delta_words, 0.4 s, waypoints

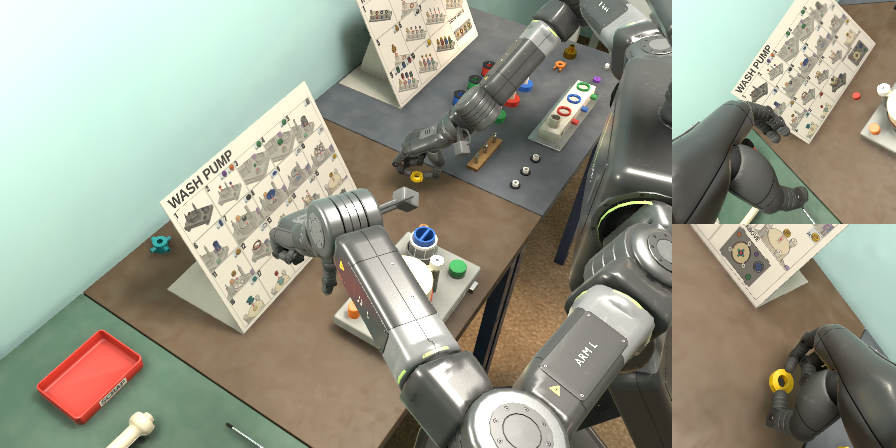R 186 1070 1165, 0 100 0, -98 0 22, 13, tips 17 27 107, 17 65 108, 6 45 63, -10 43 56, -22 41 51. L -27 784 661, -1 100 0, 50 0 -86, 62, tips 15 -8 124, 24 -85 125, 7 -85 125, -10 -41 66, -22 -39 60. Base. Camera 1927, 0 72 69, 100 -1 0

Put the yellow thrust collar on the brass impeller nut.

R left 25 up 68 near 144 tipaway 0 close 13t500504498i501493497m500500500r500499500l501499501 L left 1 near 1 tipaway 0 open 1t500500500i500500500m500500500r500500500l500500500
